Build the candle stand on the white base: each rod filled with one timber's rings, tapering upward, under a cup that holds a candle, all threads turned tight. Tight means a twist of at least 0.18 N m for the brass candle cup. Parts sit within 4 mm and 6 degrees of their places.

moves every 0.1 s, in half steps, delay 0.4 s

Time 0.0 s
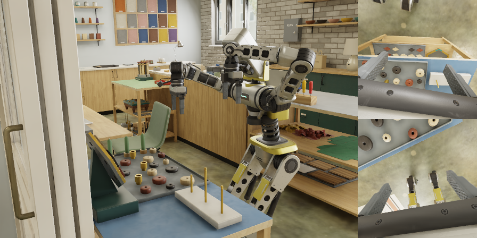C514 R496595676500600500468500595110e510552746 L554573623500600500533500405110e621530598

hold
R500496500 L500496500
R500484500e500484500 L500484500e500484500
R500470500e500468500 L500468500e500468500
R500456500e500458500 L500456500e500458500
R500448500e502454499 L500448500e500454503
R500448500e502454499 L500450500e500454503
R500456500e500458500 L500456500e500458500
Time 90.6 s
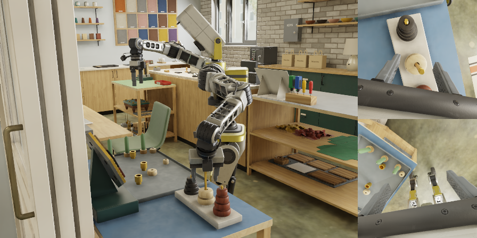C514 R442565724500600500520500598110e489522777 L518624536497591542600500507065e556556573

L437506588
L437510588e494512499
L438510589
L438510589
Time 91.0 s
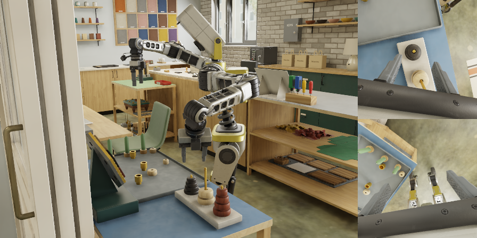C514 R442565724500600500520500598110e489522777 L508612551498591542600500507060e562551575

L439510588
L438510586
L438510586
L439512588e448510485
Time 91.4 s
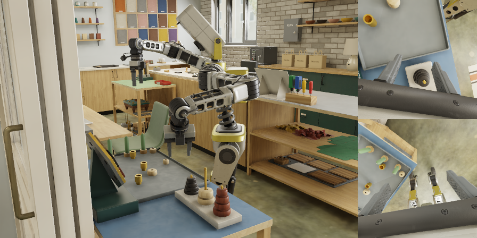C514 R442565724500600500520500598110e489522777 L495614570498591542600500507060e562552575

L441516587
L442528581
L447546575
L459568558
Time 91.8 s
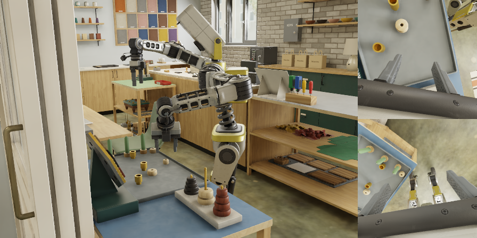C514 R442565724500600500520500598110e489522777 L482616589498591542600500507060e554552572

L472582539
L485574520
L494554505
L500528500
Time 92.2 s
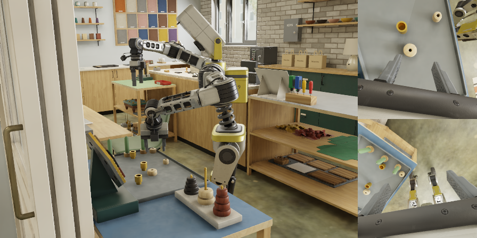C514 R442565724500600500520500598110e489522777 L468624609498591542600499507060e535553569

L500510500
hold
hold
L499524498
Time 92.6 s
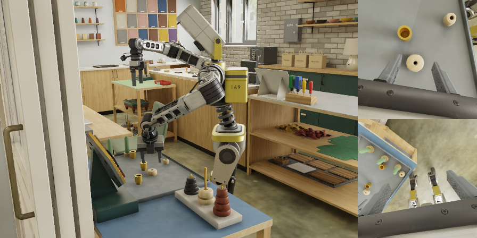C514 R442565724500600500520500598110e489522777 L466638613498591542600499507060e527553569

L500548500
L500552500
L500542500
L502524499
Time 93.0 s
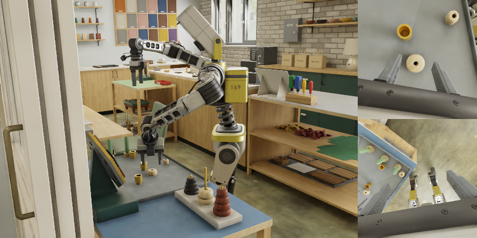C514 R442565724500600500520500598110e489522777 L466639613497591542600500507060e526553569

L502508499
hold
L500500500500500500476
hold
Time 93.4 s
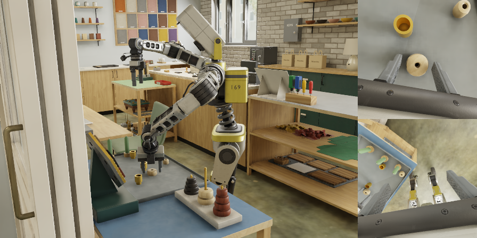C514 R442565724500600500520500598110e489523777 L465649613497591542600500507060e520554570

L500500500
hold
hold
hold
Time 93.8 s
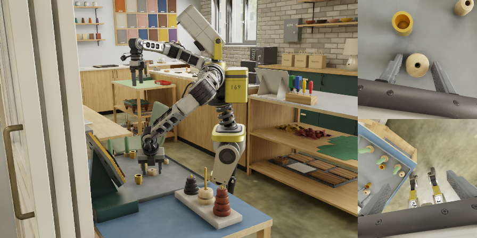C514 R442565724500600500520500598110e489523777 L466650613497591542600500507042e519554570

L504480492
L512460480500498500500
L528448461e576496496
L542446444500498500500e593498498
L551450429500496500500
L555456424
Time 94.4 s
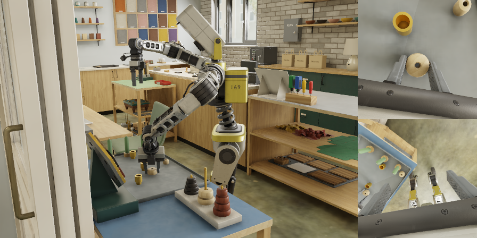C514 R442565724500600500520500598110e489523777 L466647611497591542600500507042e521554569

L554460422502496499500
L554460422
L555460421500496500500
L554460422e555496518
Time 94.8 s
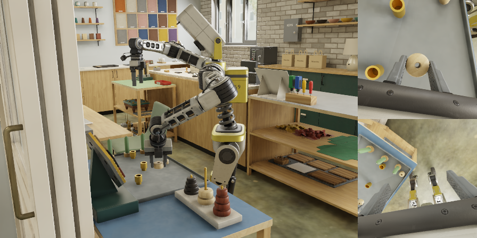C514 R442565724500600500520500598110e489522777 L475636598496591542600500510042e539552569

L554460422499496498500
L554460422499496498500
L554460422500496500500
L554460422500496500500
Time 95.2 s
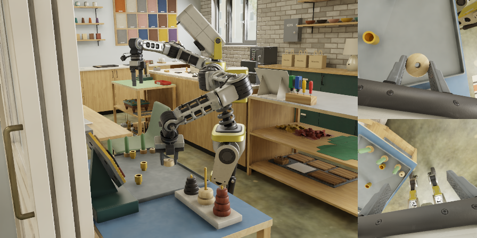C514 R442565724500600500520500598110e489522777 L487627581494591542599500512042e554550572

L554460422
L554460422500496500500
L554460422
L554462422499496498500
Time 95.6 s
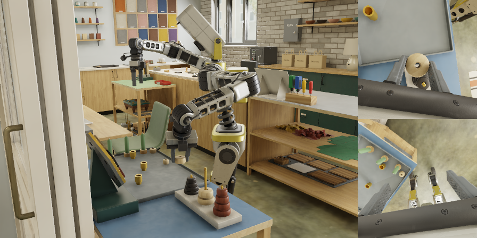C514 R442565724500600500520500598110e489522777 L499618564493591542599501515042e562549575

L552474427
L547488433500496500500
L530510454
L514526476
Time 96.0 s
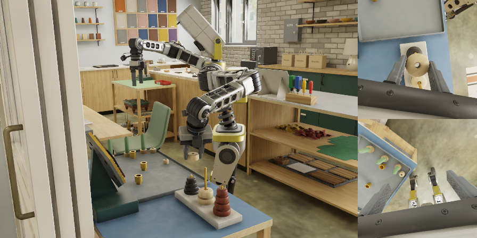C514 R442565724500600500520500598110e489522777 L510609547492590542598501518042e564547576

L505522491
L502508499499500498500
hold
L500500500
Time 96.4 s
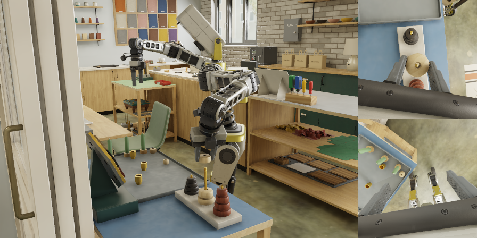C514 R442565724500600500520500598110e489522777 L519609535491590542598501520042e559548574

hold
L500506500
L500512500
L500514500
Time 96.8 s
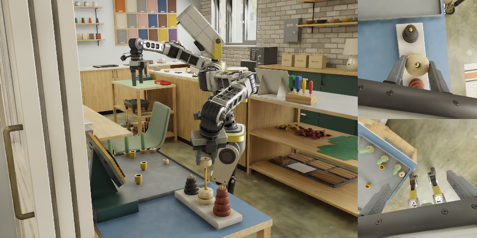C514 R442565724500600500520500598110e489522777 L519610535492591541598500520042e558548574

L500518500
L500528500
L499536498
L499548498
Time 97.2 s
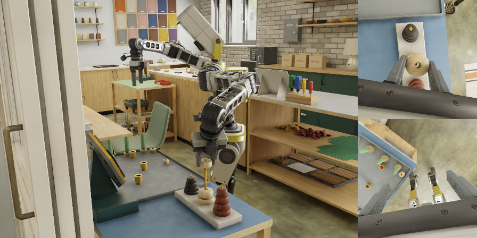C514 R442565724500600500520500598110e489522777 L519612535492591541598500520042e558548574

L500556500
L500556500
L500550500
L500540500
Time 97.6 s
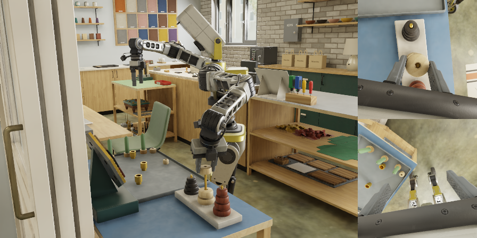C514 R442565724500600500520500598110e489522777 L519618534492591542598500520042e557551573

L500528500500500500516
L500514500
hold
hold
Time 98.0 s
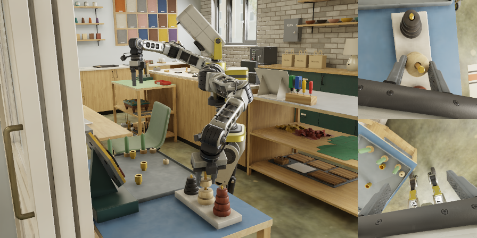C514 R442565724500600500520500598110e489522777 L519630535492591542598500520042e555556572

L500500500
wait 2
L500476497
L501448494
L502420496500502500500
L501402502500504500500
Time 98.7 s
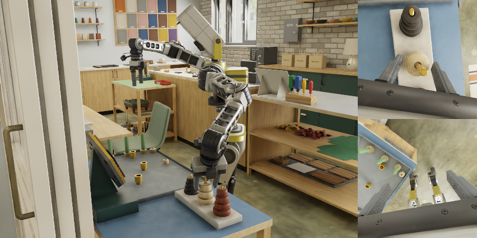C514 R442565724500600500520500598110e489522777 L519633534492591542598500520058e554558572

L498398520500512500500
L492406545500520500494
L485432572500528500500
L483462595500534500500e543480522
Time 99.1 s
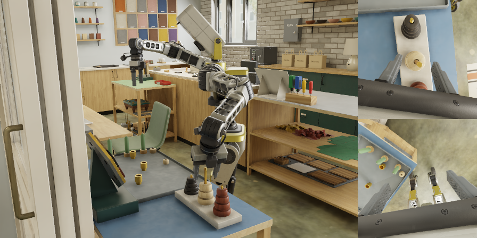C514 R442565724500600500520500598110e489522777 L519620534492591542598500519058e555554573

L480490604503536500500e540496522
L478510608503538500500
L477520607503538500500
L478524608500538500500
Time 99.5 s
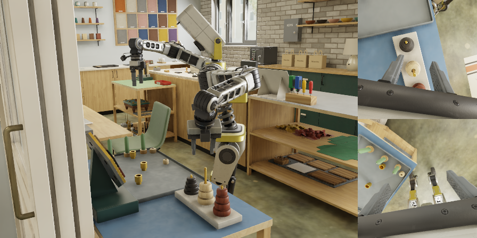C514 R442565724500600500520500598110e489522777 L517603545499591541600500503052e563544576

L478526608500538500500
L479526606503538500500e489506493
L477524604503542500500e472512484
L475524604501550502500e459512476
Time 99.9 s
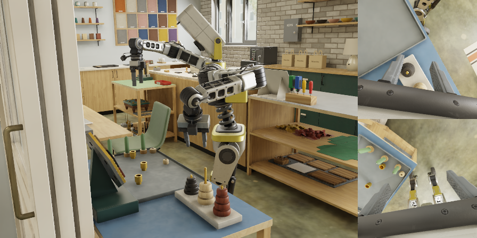C514 R442565724500600500520500598110e489522777 L513605568511591540597500475052e569543579

L473524602501556502500e438510470
L471524599500562500500e413514464
L468524596502568499500e386516462
L467524594502574499500e363524468
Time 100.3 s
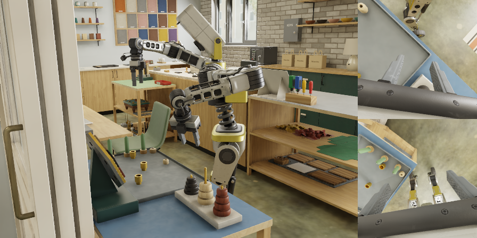C514 R442565724500600500520500598110e489522777 L508610590523591535584499446052e567544578

L468524589501580502500
L466524583501582502500
L465522578502582499500
L462520575502580499500
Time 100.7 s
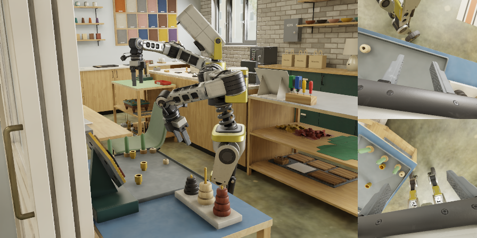C514 R442565724500600500520500598110e489522777 L501616614538591518543499410052e540548569

L462520568501580502500
L462518565501582502500
L462518562500582500500e382526582
L461518561500582500500e397520589
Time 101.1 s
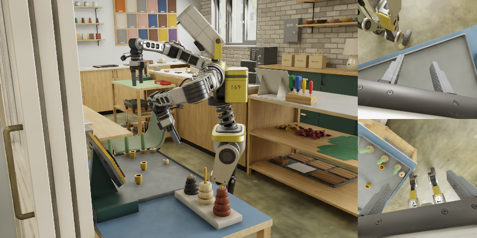C514 R442565724500600500520500598110e489522777 L495620629542590496490500401052e513553571

L458518560500582500500e412516592
L457518562500582500500
L458518563501582502500e439508591
L459518565501582502500e445486592
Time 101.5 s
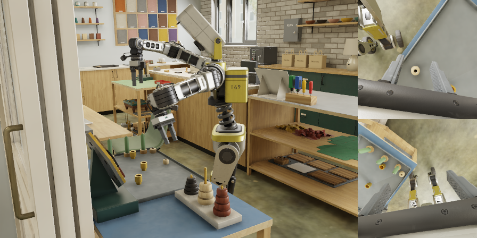C514 R442565724500600500520500598110e489522777 L487624643532591472435500424052e484560586

L457516565500582500500
L457516565500582500500
L459518568502582499500
L457518569502582499500
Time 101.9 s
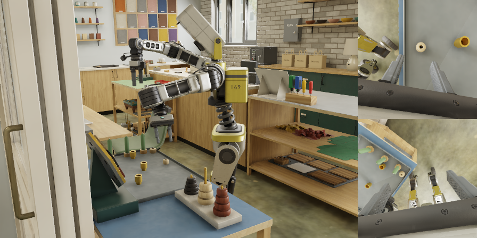C514 R442565724500600500520500598110e489522777 L478628657510591459403500477052e468563607

L459520570501582502500e486490557
L460522569501578502500e490490549
L469524557500564500500e494498535
L476526541500548500500e499512518
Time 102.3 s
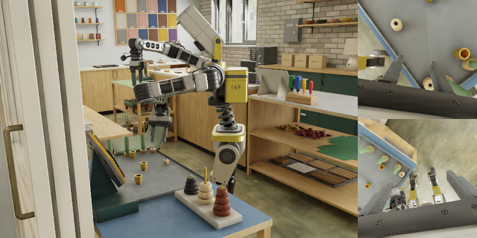C514 R442565724500600500520500598110e489522777 L469632672485591461407501537052e460562625

L489518521500526500500e501514504
hold
L500500500
hold
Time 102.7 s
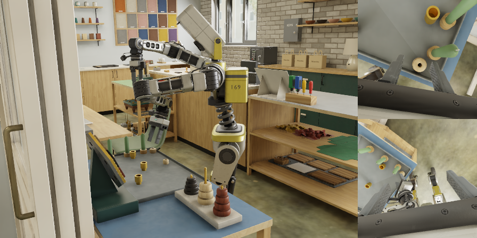C514 R442565724500600500520500598110e489522777 L461637685467590473438500579052e458561635

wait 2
L500526500
L500550500
L500552500
L500542500
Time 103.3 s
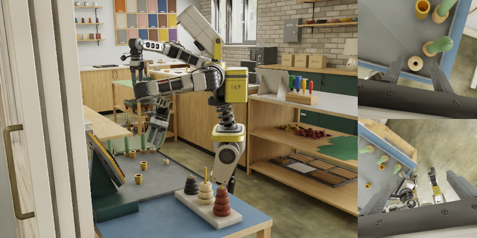C514 R442565724500600500520500598110e489522777 L460639687465590476444500583052e458562636

L500524500
L500508500
hold
L502500499502500499476
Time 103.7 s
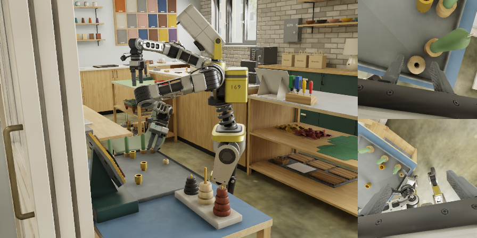C514 R442565724500600500520500598110e489522777 L460648687465590476444501583052e459567637

hold
L500500500
hold
hold
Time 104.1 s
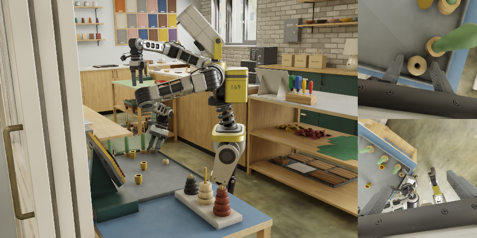C514 R442565724500600500520500598110e489522777 L460650687465591476444500583052e459569638

hold
L502476496500498500504
L505452486500490500500
L515438460500474500500
L528436432498456501500
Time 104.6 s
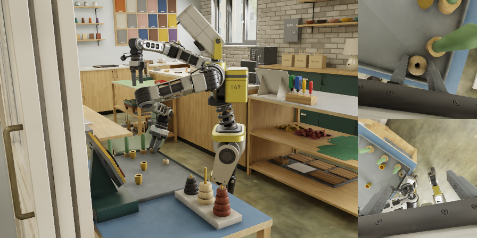C514 R442565724500600500520500598110e489522777 L460650687465591477444500583035e459569637

L537450410498440501500
L541466400499432498500e520488421
L543476396499430498500e528488409
L543480396500430500500e540490405
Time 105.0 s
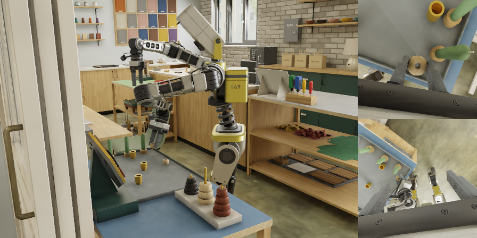C514 R442565724500600500520500598110e489522777 L463640681469591472433500575035e459565633

L545482396500428500500
L547482397499428498500
L545482399499428498500
L544482400497430500500
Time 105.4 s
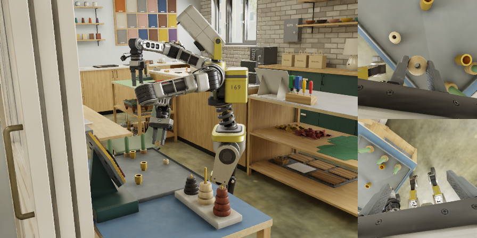C514 R442565724500600500520500598110e489523777 L471632659486591461406500534035e463562616

L545480401497430500500
L545480401500430500500
L545480401500430500500
L543480403499428498500
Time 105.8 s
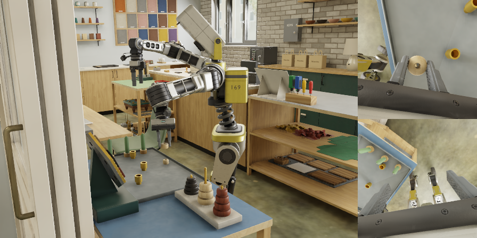C514 R442565724500600500520500598110e489523777 L482628634511591459403500474035e483558587

L542482404499428498500
L542482404500430500500
L542480404498430501500e630492495
L540480405497430500500e616498506
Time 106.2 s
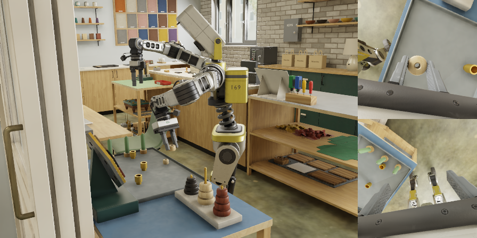C514 R442565724500600500520500598110e489523777 L491623613530591471430500428035e513554571

L540482408499430498500e595490514
L538482406499430498500e574478516
L537482408499430498500e558472516
L536480406500430500500e545472515
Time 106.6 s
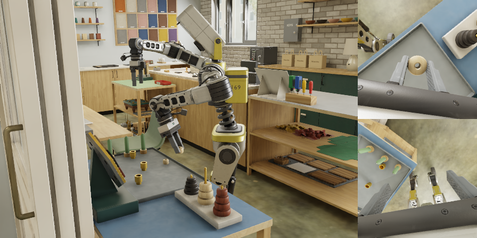C514 R442565724500600500520500598110e489523777 L500619592541591490476500403035e541551569

L534480404498430501500e535484513
L533480406497430500500e522492508
L533482406499430498500e505482503
L532482404499430498500e494486499
